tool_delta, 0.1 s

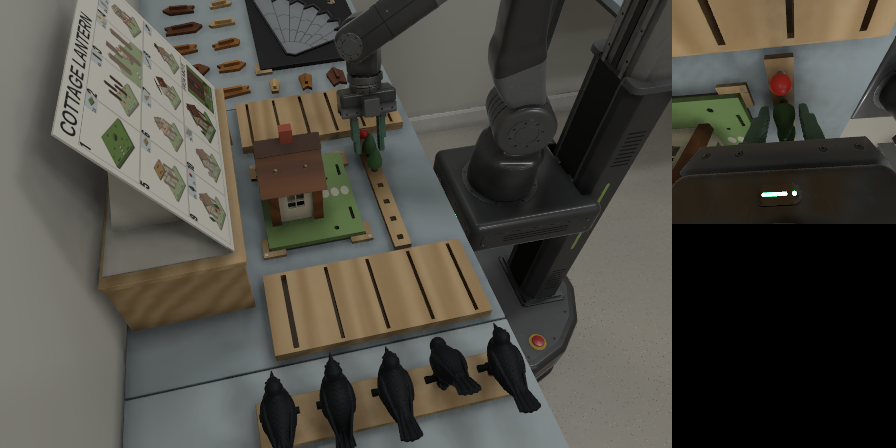R 57 725 803, 7 94 -33, 98 0 22, 40. Base. Camera 763, -1 77 63, 100 2 0

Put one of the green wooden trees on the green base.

R501500504500500500500 B500500500
